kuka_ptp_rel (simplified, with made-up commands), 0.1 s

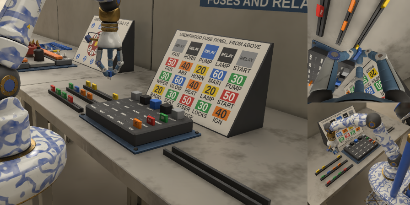R joints -22 26 7 88 -3 66 30, 496 225 990, 0 0 -100, 100 0 0, 4, tips 0 -13 145, 6 6 143, -6 6 144. Torso joints 496. Base. Camera -113 -846 1258, 58 76 -29, 80 -60 3

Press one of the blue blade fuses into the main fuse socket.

PTP_REL {A1 2.02, A2 -1.94, A3 -0.45, A4 2.79, A5 0.33, A6 -0.91, A7 -2.46}
GRIP(0.0)
